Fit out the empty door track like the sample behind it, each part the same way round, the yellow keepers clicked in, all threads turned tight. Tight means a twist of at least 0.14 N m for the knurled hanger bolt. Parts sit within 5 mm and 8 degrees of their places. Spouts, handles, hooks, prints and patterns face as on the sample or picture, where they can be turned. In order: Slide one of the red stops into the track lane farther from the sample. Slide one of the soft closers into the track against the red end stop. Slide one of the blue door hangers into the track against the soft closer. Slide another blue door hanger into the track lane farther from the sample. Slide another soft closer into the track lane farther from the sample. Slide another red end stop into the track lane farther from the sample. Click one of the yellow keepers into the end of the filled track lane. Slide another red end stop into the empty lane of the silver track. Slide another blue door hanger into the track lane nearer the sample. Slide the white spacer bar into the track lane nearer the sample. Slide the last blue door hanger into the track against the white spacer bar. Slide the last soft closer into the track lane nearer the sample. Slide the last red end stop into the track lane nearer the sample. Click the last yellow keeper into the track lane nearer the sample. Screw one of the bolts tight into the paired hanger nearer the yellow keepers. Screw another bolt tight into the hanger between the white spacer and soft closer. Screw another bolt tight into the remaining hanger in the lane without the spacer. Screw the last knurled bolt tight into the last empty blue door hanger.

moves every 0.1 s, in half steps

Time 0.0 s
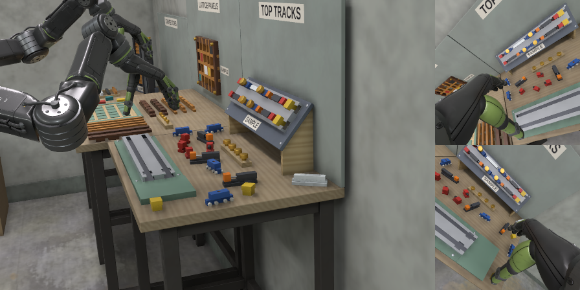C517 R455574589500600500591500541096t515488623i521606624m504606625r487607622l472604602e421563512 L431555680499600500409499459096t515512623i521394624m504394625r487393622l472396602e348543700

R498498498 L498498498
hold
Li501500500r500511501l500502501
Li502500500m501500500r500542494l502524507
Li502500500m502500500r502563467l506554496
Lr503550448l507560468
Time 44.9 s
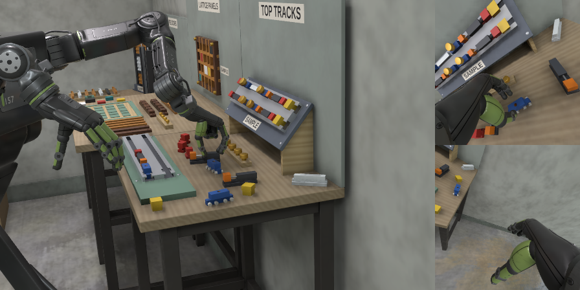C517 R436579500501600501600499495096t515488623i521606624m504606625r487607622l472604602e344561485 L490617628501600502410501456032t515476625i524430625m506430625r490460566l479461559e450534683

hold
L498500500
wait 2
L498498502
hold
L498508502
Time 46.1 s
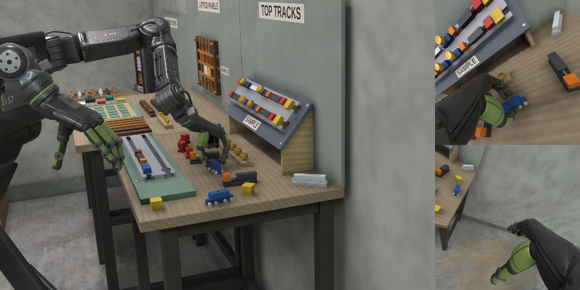C517 R436579500501600501600499495096t515488623i521606624m504606625r487607622l472604602e344561485 L490624628501600502411502455032t515476625i524430625m506430625r490460566l479461559e451538681

L498498500
Lt500494500i500505500m500505500
hold
Li500505500m500505500
Lt500495500i500505500m500505500
Li500505500m500505500
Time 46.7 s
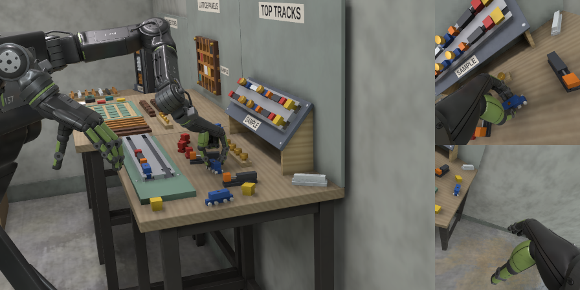C517 R436579500501600501600499495096t515488623i521606624m504606625r487607622l472604602e344561485 L490624628501600502411502455019t515470625i524436625m506436625r490460566l479461559e451538681

Lt500495500i500505500m500505500
Lt500495498i499502499m500502499
Lt501487496i498505498m500505497r500500498l500499498
Lt502479493i498508497m499508496r500500497l501500497
Lt502479493i498510497m499510496r500500497l501500497
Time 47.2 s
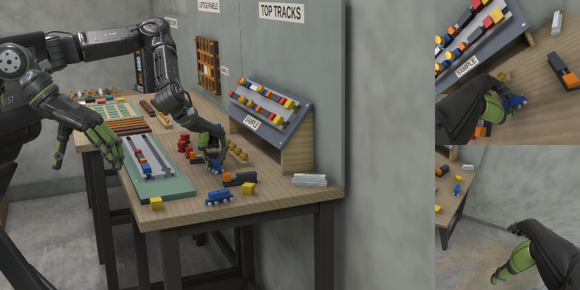C517 R436579500501600501600499495096t515488623i521606624m504606625r487607622l472604602e344561485 L490624628501600502411502455015t515468624i523438625m506438625r490460564l479461558e451538681

L498496502t502479493i499511497r500500497l501500497
L496482501m500510496r500500497
L491466497r500500497l500500498
L475448482t502479492r500500497l500500498e497468494
L455438463e499462480
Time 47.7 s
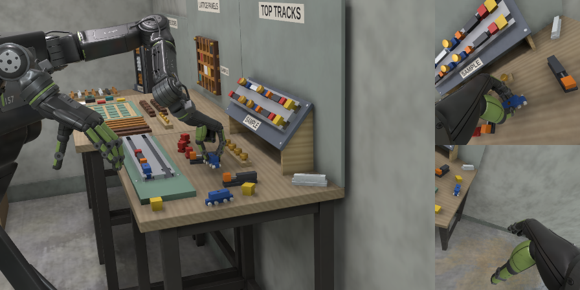C517 R436579500501600501600499495096t515488623i521606624m504606625r487607622l472604602e344561485 L488618626501600501411502455015t515468624i524438625m507438625r490460560l479461554e450535681

L439452447r500499498l500499498e502472463
L430476440e506488446
L427490437e506498436
L425496435r499499499l500499499e505504430
L423498437e500504425
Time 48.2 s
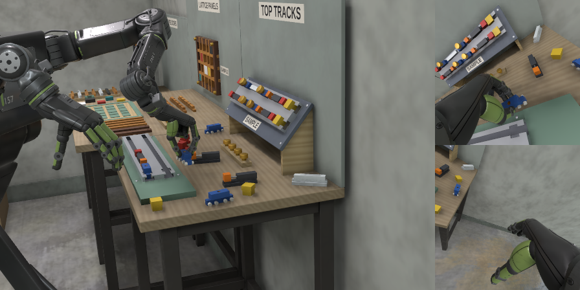C517 R436579499501600501600499495096t515488623i521606624m504606625r487607622l472604602e344561485 L469611609502600502411502455014t515468624i524438626m507438625r490459558l479460552e451531666

L425500439e498508425
L430508442r500499499l500499499e494512422
L439518447
L458534466
L479542485
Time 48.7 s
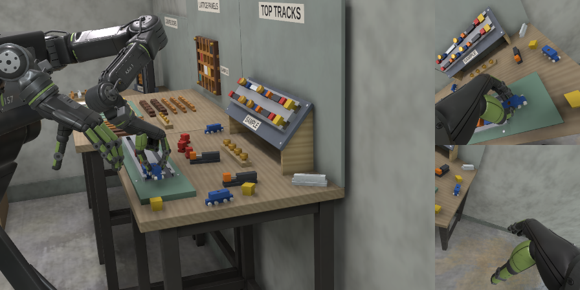C517 R436579499501600501600499495096t515488623i521606624m504606625r487607622l472604602e344561485 L452615594502600502411503455014t515468624i524438626m507438625r490458556l478458551e450535647

L494532499
L498516502
L498504502
hold
hold
